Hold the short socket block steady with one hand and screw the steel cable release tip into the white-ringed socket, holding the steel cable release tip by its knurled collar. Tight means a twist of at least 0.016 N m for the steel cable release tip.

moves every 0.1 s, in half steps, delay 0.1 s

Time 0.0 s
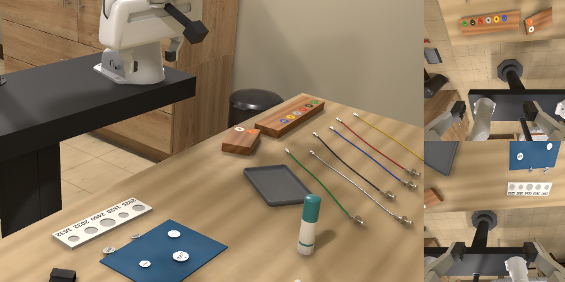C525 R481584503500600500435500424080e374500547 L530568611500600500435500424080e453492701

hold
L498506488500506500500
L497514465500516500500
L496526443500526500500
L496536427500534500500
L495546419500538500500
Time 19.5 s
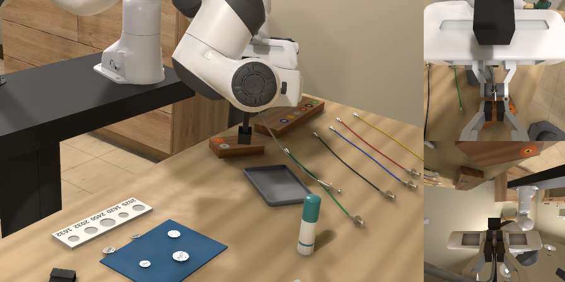C525 R525605545504534594400500505006e412553525 L525607547496556417400500505006e524528677

R500500500500498500497 L500500500500500500516
hold
hold
hold
R500500500500500500504
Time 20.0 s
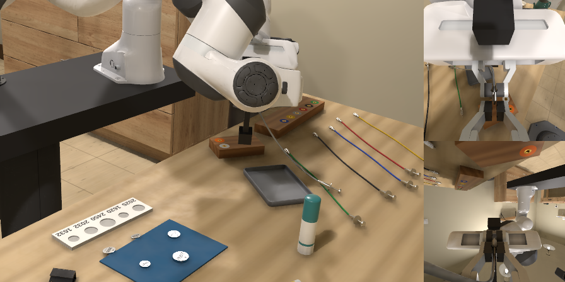C525 R525605545504534594400500504006e413554526 L525607547496556417400500505010e524528677

hold
L503502508500500500540
L505504523500500500540
L514506534502504498535
L520510535507512495500
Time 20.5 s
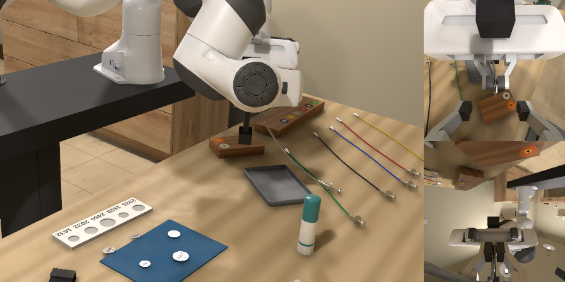C525 R525605545504534594400500504006e413554526 L526608550496556417400500505062e524528680

R498500500495498491500 L527512528511518491500
R492502501487490476500 L526512520513522490500
R488504500479482459500 L526512516515526490500
R486510498471472444500 L526514514515528492500
R484512498466466437500 L527514512513526492500e497496506
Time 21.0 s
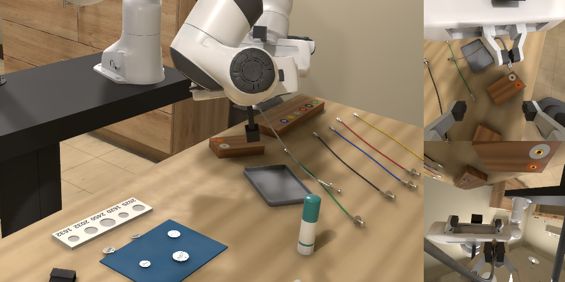C525 R523606545504543590403525492006e411549526 L533611556485566426404507526078e524525686

R484514498464462439500 L527516508513526492500
R484516498464456441500 L526516503513528492500
R488520498465454443500 L528518504511528493500
R490520499467450447500 L524518503511528493500
R492520499466448449500 L522520501511528493500
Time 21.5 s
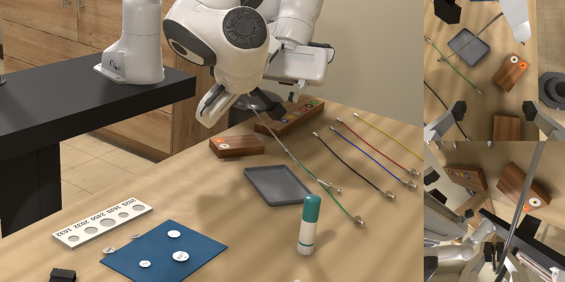C525 R519611544503568573445562444006e407536529 L540616558472575441415510552078e525527687

R494520499466444453500 L519524494511528493500
R494520499465442457500 L517526494511528495500
R494520497465438459500 L511526493508530497500
R494522497467436463500 L507530493508530497500
R496522497468434467500 L499530492508528497500
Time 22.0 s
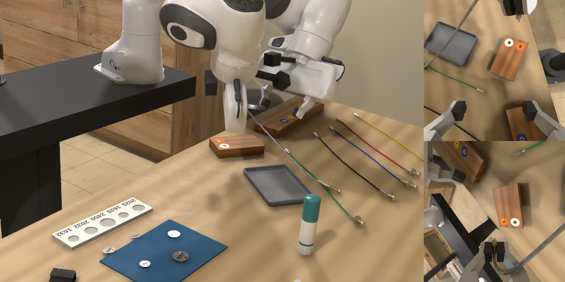C525 R517616543502587549516548414006e405530534 L545623557461582458435507575078e528533681

R496522499468432471500 L491528491508528497500
R498520500467430475500 L487526490506530499500
R498520498468428480500 L483526492506530501500
R499522496470428486500 L483522494506526501500
R498522498469428490500 L485514494504520501500
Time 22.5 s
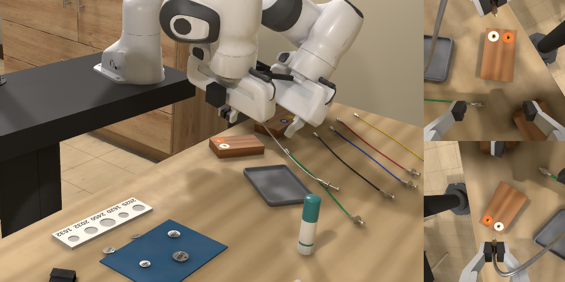C525 R517622543500598521578513439006e405528538 L542631555452584477459502591078e529541672

R498520500471434492500 L490510497504514501500
R498516498476448497500
R500508498486468500500
R500504500494488501500
R500502500498498500500
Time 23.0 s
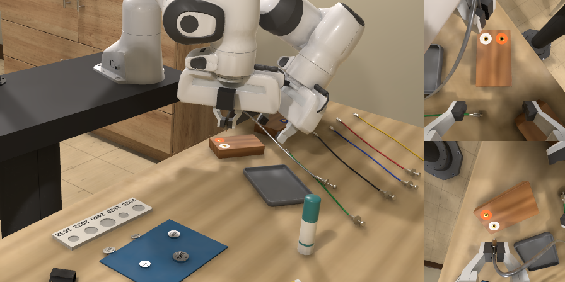C525 R517626542500600500598500482006e407528541 L540633554450585483467500594078e529544668

hold
L500500500
hold
hold
hold
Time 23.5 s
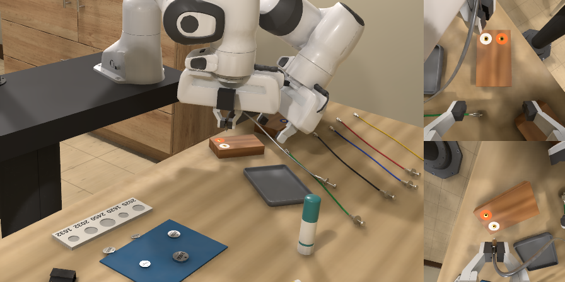C525 R517626542500600500598500482006e407528541 L540633554450585483467500594078e529544668

hold
hold
hold
hold
hold
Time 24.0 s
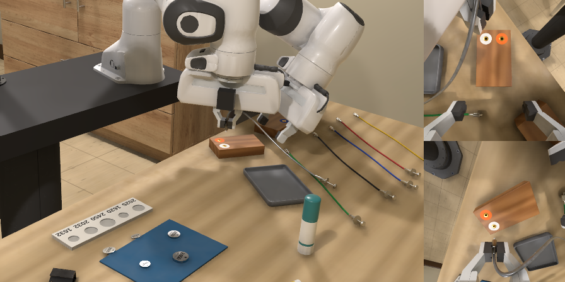C525 R517626542500600500598500482006e407528541 L540633554450585483467500594078e529544668

hold
hold
R500502500500498500505 L496502497
R498516500500484500500 L483516494
R496530497500472500500 L471532490
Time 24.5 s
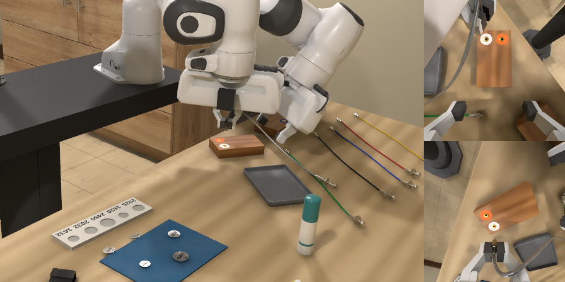C525 R517627542500600500599500483006e407528541 L539633554450585483467500594078e529544668

R496534497502482500500 L473536490
R500526500 L485526494
R500514500500500500500 L494510497
hold
L500500500
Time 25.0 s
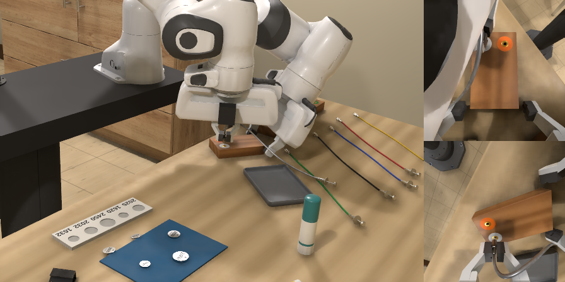C525 R516634542500600500600500496006e408531539 L534640552450585483467500594078e529547666

L500500500500500500496
hold
L500500500
L502500500500500500496
L500500500500500500496
